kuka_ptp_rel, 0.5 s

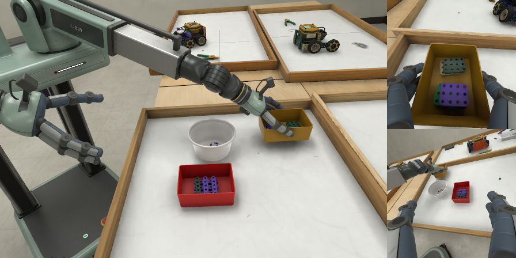R joints 0 88 34 60 -67 28, 597 20 248, 38 79 -48, 80 -54 -26, 126, tips 0 -75 146, 12 74 147, -12 74 147. L joints 19 74 191 -41 -32 144, 739 500 64, 55 56 -62, 71 -70 0, 94, tips 0 57 146, 12 -55 147, -12 -53 147. Torso joints 602. Camera 1048 -123 524, -61 54 -58, 70 71 -8

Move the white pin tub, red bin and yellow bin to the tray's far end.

L: PTP_REL {A1 2.35, A2 -2.31, A3 1.5, A4 -0.34, A5 2.92, A6 -0.13}
L: GRIP(79.2)
